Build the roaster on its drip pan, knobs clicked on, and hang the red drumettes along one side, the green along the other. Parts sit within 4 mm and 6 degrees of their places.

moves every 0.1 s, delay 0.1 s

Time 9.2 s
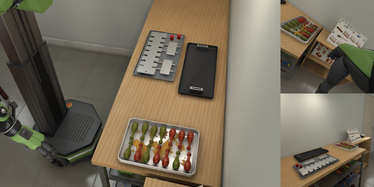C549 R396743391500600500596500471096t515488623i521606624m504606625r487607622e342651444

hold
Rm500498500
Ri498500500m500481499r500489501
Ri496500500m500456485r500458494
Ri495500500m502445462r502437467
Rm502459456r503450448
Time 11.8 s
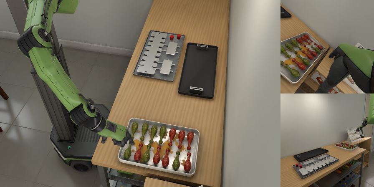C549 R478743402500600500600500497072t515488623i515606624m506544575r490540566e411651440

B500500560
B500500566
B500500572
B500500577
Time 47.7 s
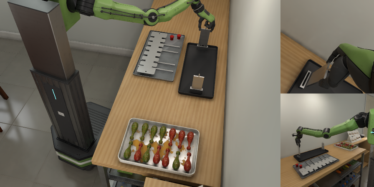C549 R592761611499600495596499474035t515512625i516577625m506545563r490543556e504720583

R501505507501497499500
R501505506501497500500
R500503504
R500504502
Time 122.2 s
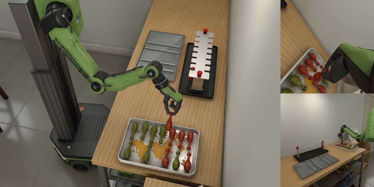C549 R531759457491592463598502481006t515532624i516561625m507545563r490543556e447745487

R525481560511495498500
R524481560511494499500
R522481561511494499500
R520481562510494499500
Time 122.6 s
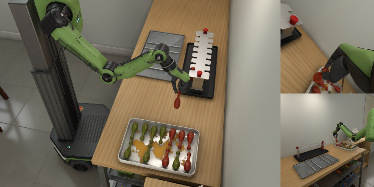C549 R540752479495597476599502489006t515532624i516561625m507545563r490543556e456742497

R518481562510493499500
R517482563509493499500
R515482563509493498500
R513484564509493498500
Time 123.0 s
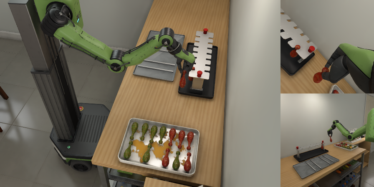C549 R549743510499600492600501500006t515532624i516561625m507545563r490543556e465735515

R511494565509493499500
R509507563508492499500
R507526556507493499500
R506542547506494499500
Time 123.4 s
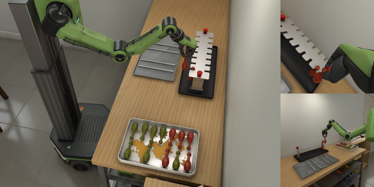C549 R553744533500600502599499510006t515532624i516561625m507545563r490543556e467733526

R507548535504496500500t501514496i502486495
R510545524503499499500t502516495i503483494
R516530511502501499500t502519494i503481493
R521514500501503499500t503522492i504478491
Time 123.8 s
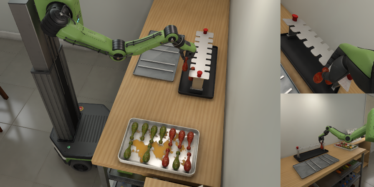C549 R556763547500600508599499514005t515532624i516560625m507545563r490543556e463737534

R521503495500504499500t503525491i504476490
R517502495500503500500t503527489i505474488
R513502496500502500500
R510502497500502499500t504517494i500481492
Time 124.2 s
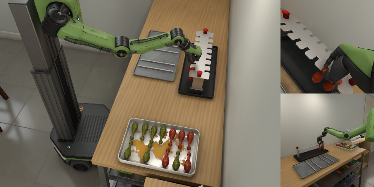C549 R565765546501600508599499510004t513534624i518560625m507545563r490543556e468731532

Rt503506498i502494498
Rt502499500i502501500
Rt501498500i501502500
R500500500t501497500i501503500
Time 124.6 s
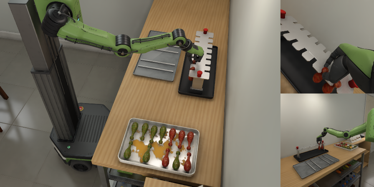C549 R566766545502600508600498509007t514531624i519562626m507545563r490543556e470728532

Rt500497500i501503500
Rt500493500i498508500m500499505r500498504
Ri497506500m500500506r500497506
Rt501496500i497504500m500500506r500497507
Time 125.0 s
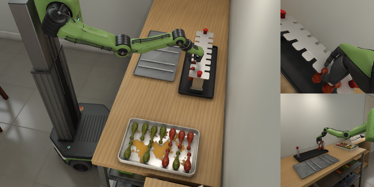C549 R567766545502600508600498509015t514526624i519568626m507544566r490542558e470728532

Ri498501500m500500506r500499506
Ri498501500m500499505
hold
hold
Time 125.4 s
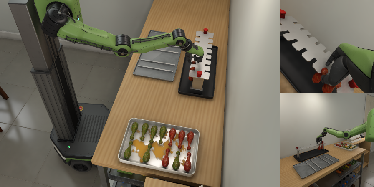C549 R566766545502600508600498509018t515524624i516570626m507544573r490540565e470728532

R500488500
R500476497i500499499
R498472483499502500500t500505500i500494499
R494477465498505501500t500499500i500499500
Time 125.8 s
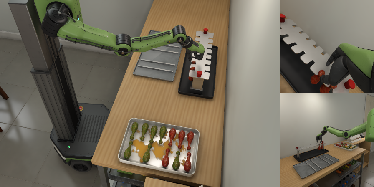C549 R566758542502600507600498508017t515525624i515569625m507544574r490540565e470727530

R489487449497508502500t500507499i500493499m500500499
R485497439496509502500t500498500i500502500m500500501
R481506436494509501500
R479510438493508501500
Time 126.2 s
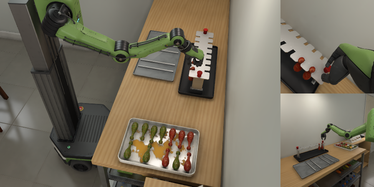C549 R561755521501600502600499497013t515527624i515566625m507544574r490540565e469730523

R476513439493508502500
R473515440492508502500
R470516441492507502500
R468516442491507502500
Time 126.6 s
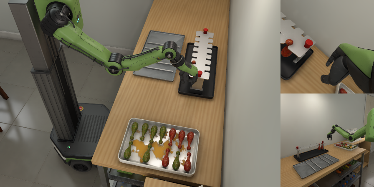C549 R551761495498600492599500485017t515524624i515569625m507544575r490540565e462739510

R466516443490506502500
R465516445489505503500
R463516447489505503500
R461517448489505502500
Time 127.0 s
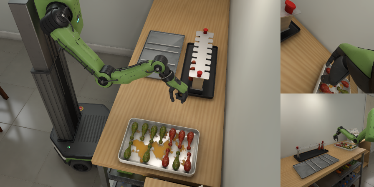C549 R534769468493597476597501476017t515524624i515569625m507544575r490540565e447749493

R459518450488503502500
R458519452487502503500
R458519455487501504500
R461518460488500503500
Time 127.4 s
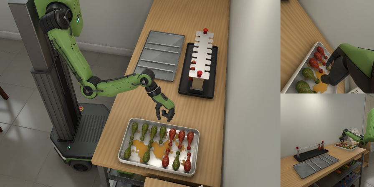C549 R516776447489590459596499472017t515524624i515569625m507544575r490540565e429754481

R468514470491499502500
R477510480493499502500
R488505490
hold
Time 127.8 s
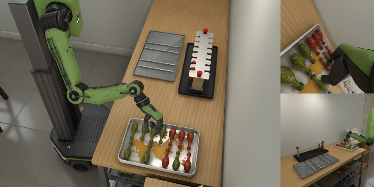C549 R506781437487585449596499474017t515524624i515569625m507544575r490540565e418754474

hold
hold
R500511499501499500500
R500523499
